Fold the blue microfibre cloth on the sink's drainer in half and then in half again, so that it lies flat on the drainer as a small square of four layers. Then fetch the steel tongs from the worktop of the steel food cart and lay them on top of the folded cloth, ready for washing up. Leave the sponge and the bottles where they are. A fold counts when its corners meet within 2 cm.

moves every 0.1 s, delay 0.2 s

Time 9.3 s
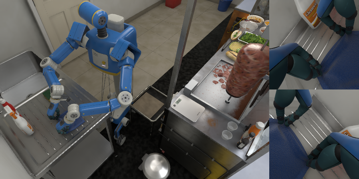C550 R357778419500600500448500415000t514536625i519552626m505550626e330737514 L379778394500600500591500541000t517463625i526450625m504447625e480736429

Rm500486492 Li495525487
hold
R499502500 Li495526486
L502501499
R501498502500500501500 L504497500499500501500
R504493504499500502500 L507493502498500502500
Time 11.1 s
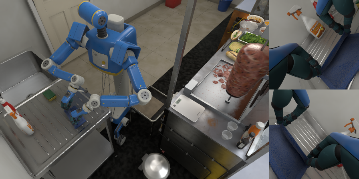C550 R376770435474594479448469421000t516538625i522552626m504550626e332739513 L397771408474594480589532534000t515461625i522449626m503448625e512741437

R507512508497500504500 L508508507497500504500
R504509506498500503500 L506506504498500503500
L503502502
R500502503 L501500501499500500500
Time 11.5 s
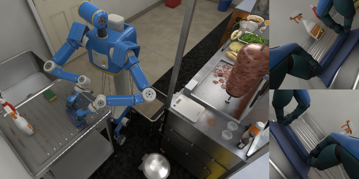C550 R380774438468591474450461423000t516538625i522552626m504550626e335742512 L402775411468591475586539531000t515461625i522449626m503448625e520745444

hold
hold
hold
Rt503533483i497476488m501489493 L501498500t504466483i496523489m502510495
Rt501516492i498491495m500501497 Lt502484493i498505497m501499498
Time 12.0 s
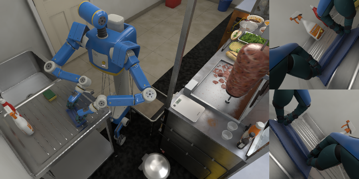C550 R381775439467591474450460423000t516538625i522552626m504550626e336743512 L402775412467591474586540531000t515461625i522449626m503448625e521746445

Rt500495499i499511500m501516501 Lt500506499i499489500m500487500
Rt500487500i500516500m501518501 Lt499515500i499485500m500487500
Rt500484501i500516499m501517500 Lt500518500i499482499m500486500
Ri500509499m500508500 Lt500512500i499490499m500493500
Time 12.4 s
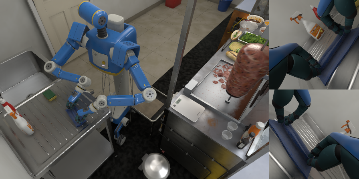C550 R381775439467591474450460423002t515538623i521556626m503554625e336743512 L402775412467591474586540531002t515460624i522444626m504442625e521746445

Rt500496500i500502499m500503500 Lt500503500i500497499m500497500
R500498501i500499500
Rm500499500
hold
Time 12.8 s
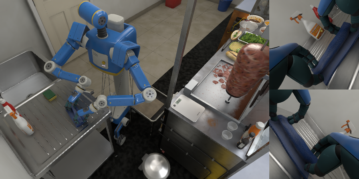C550 R380775439467591474450460423030t516524624i521570625m504570626e335743512 L402775411467591474586540531030t515476624i521430625m504431625e521746445

hold
Rt500501500
hold
R500498502
hold
R499498502
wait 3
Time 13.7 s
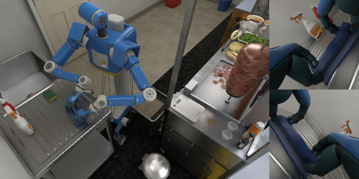C550 R380775439467591474450460423029t516525624i521569625m504569626e335743512 L402775411467591474586540531030t515475624i521431625m504431625e521746445

R500494501t500493500i500506500m500506500 L500494501t500505500i500496500m500496500
R500489501 L500489501
R500482501i500505500 L499481502
R500476502 L499476502
R500468502e498485492 L499467502500501500500m500499500
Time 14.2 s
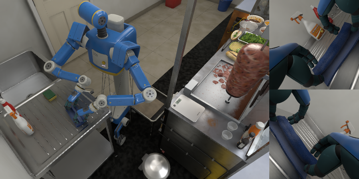C550 R380773439467591474450460423040t515519624i521574625m504574626e335742511 L402773411467591474586540531037t515479624i521427625m504427625e521744444

R500463504500500499500e498483492 L498463503500503499500
R499467511502499497500e495487498 L496468505500510496500
R498475521504499495500e491494506 L493478507500518493500
R496484528506498493500e488499512 L491487507501525490500
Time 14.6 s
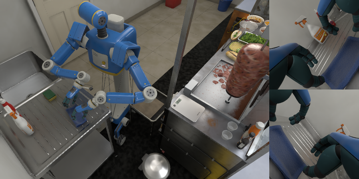C550 R380762439467591474450460423041t515518624i521575625m504575626e334737509 L402763412467591475587540530039t515480624i521427625m504426625e521738441

R495490531507498492500e485496514 L489492508501528489500
R494492532507498492500e482490515 L489494509501529488500
R495492532507499492500e482486514 L489495510501530488500
R495492532507498492500e483488516 L489495511501530489500
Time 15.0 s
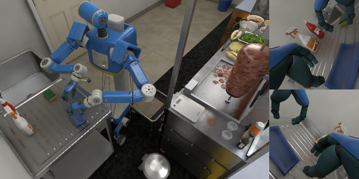C550 R380755449476595480449470419042t515518624i521575625m504575626e330736513 L399757414472595484596528503039t515480624i521427625m504426625e517725434

R496492532508498492500e482486517 L489496511501530489500
R496493531507498492500e482483518 L489495510501529489500
R496493529507498492500e484480518 L490495509501526490500
R496494526506499493500e485486518 L491497508501523491500
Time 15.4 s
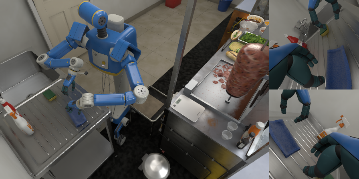C550 R378753461487599489449484416042t515518624i521575625m504575626e323731519 L396756418483598494592514464039t515480624i521427625m504426625e504723428

R497494521505499494500e495508515 L492497507500520492500
R498496514e502520509 L494497506500516493500
R499498507502500498500e504517504 L496497505500513494500
R500499502 L498498503
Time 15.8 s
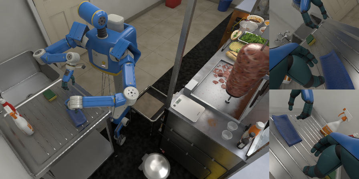C550 R377751472497600496449495414042t515518624i521575625m504575626e318726526 L392755421495600499577504436039t515480624i521427625m504426625e489721425

L500499502500503499500
hold
hold
L500498501
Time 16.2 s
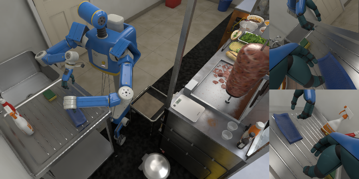C550 R377751473498600498449498414042t515518624i521575625m504575626e318731527 L391755422500600500568500427039t515480624i521427625m504426625e482720424

hold
L499500502t500499500i500499500
L495505509t500493499i500503500m500502500
L490512516t500498500i500502500m500503500
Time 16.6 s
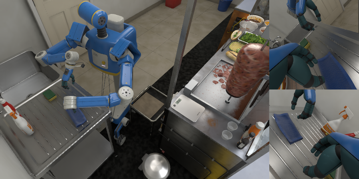C550 R377751473498600498449498414042t515518624i521575625m504575626e318731527 L391755422500600500568500427039t515480624i521426625m504426625e482720424

L485518523t501491498i500505499m500503499
L482522526t500501500i500499500m500501500
L482524526i500500501
L484525524i500499501
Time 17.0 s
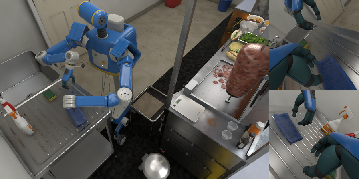C550 R377751473498600498449498414042t515518624i521575625m504575626e318731527 L386761430500600500568500427029t516474623i521430625m504429625e479724425

L489526518
L494526511
L498522504
L500517501
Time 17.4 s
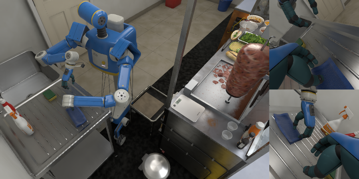C550 R377751473498600498449498414042t515518624i521575625m504575626e318731527 L381771437500600500568500427033t515477624i521429626m504429625e476729426

L500511501
L501506501
L501502501
hold
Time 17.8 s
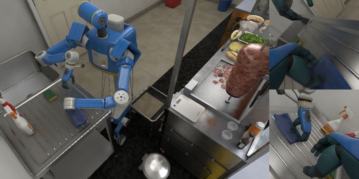C550 R377751473498600498449498414042t515518624i521575625m504575626e318731527 L380777437500600500568500427033t515477624i521429626m504429625e475733427

hold
Lt500496501i500505500m500504501
Lt500496500m500504500
L501502500t500495500i500505500m500505500
L501502500t500495500i500506500m500505500
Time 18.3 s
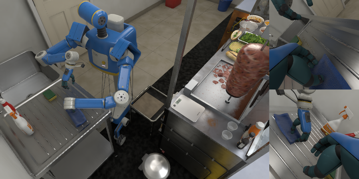C550 R377751473498600498449498414042t515518624i521575625m504575626e318731527 L380777437499600500568500427030t515476625i521431626m504431625e475733428

Lt500495500i500506500
Lt500495500i500506500m500504500
Lt500495500i500506500m500504500
Lt500495500i500506500m500504501
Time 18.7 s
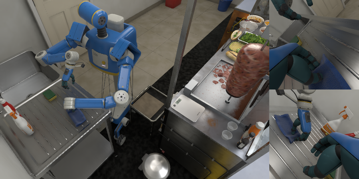C550 R377751473498600498449498414042t515518624i521575625m504575626e318731527 L380777437499600500568500427018t515471625i521438626m504437625e475733428

Lt500494500i500506500m500504501
Lt500494499i500507499m500505500
Lt501492499i500507499m500505500
Lt501497499i500507499m500505500
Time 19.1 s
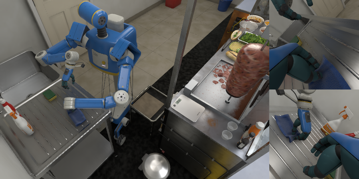C550 R377751473498600498449498414042t515518624i521575625m504575626e318731527 L380777437499600500568500427009t514468625i521445626m504443625e475733428

Li500502499m500505500
L501502500m500506500
Lm500506499
Lt501490497i499506498m500503498
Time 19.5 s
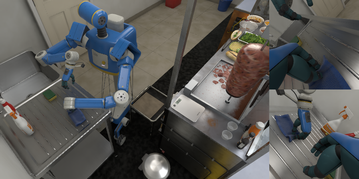C550 R377751473498600498449498414042t515518624i521575625m504575626e318731527 L380777437499600500568500427007t515469625i522447626m504447626e475733428

Lt502476492i498515494m500506496
Lt504464485i497523490m501510494
Lt505462482i498524488m501511494
Lm501511494
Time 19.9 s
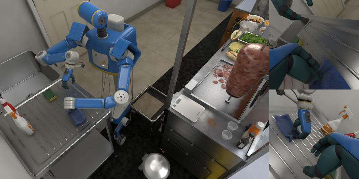C550 R377751473498600498449498414042t515518624i521575625m504575626e318731527 L380777437500600500568500427003t514467625i521449625m504449625e475733428

Lt506462481i497524487m500512493
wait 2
L504497498
L507492495501500501500
L510487492503500502500
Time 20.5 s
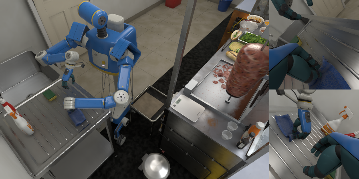C550 R377751473498600498449498414042t515518624i521575625m504575626e318731527 L380777437500600500568500427002t514466625i521450625m505449625e475733428

L512483490505501504500
L514479487506501505500
L516479485507500506500
L518483482508500507500m500513494
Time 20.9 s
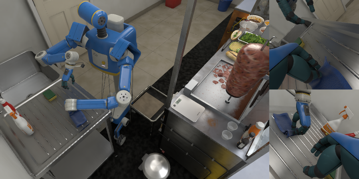C550 R377751473498600498449498414042t515518624i521575625m504575626e318731527 L384772434496600504568506427002t514466624i521450626m505449625e479732427

L520488480509500508500
L520493479509500508500m499513493
L519496481508500508500t505462482
L516500484506500506500
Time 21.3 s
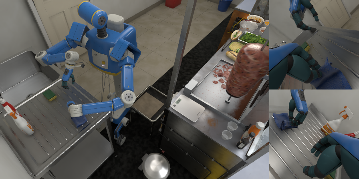C550 R377751473498600498449498414042t515518624i521575625m504575626e318731527 L391766425485597517566523429002t515466624i522450626m507449626e487734428

L513501488505500504500i497525487
L507501493m502512493
hold
L500499501t506462481i497526486
